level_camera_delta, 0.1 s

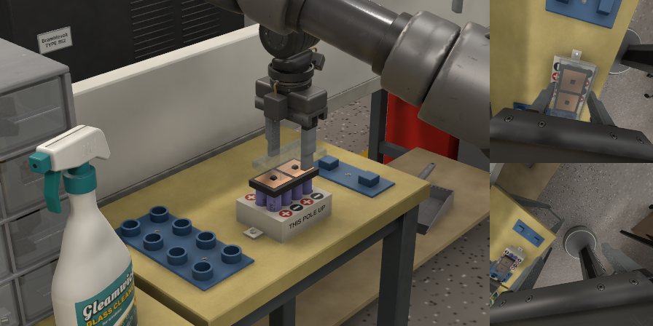R 403 372 1286, 0 100 0, 98 0 19, 110. L 62 569 1125, 0 100 0, 71 0 -71, 60. Camera 681, -1 46 89, 100 2 0

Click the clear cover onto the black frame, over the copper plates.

R500500500 L500500500500500500490
